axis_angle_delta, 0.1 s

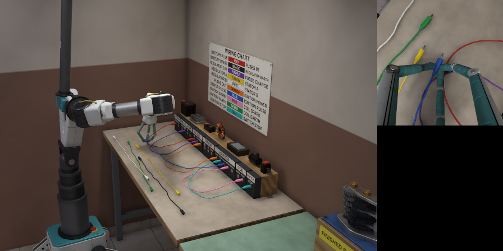R 465 12 43, 1 36 -93, 100 -2 0, 5, tips 0 -19 198, 5 1 200, -2 1 198. Base. Camera -429 -2183 997, 44 83 -34, 88 -47 0

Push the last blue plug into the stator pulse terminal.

position: 1.2 -2.9 2.1; rotation: 0.00 0.00 -1.00 16.4; gripper: 2.1; thumb: 0.0 1.5 -0.5; index: -2.6 -1.3 -1.4; middle: 2.2 -1.3 -1.2
base: 0.0 0.0 0.0
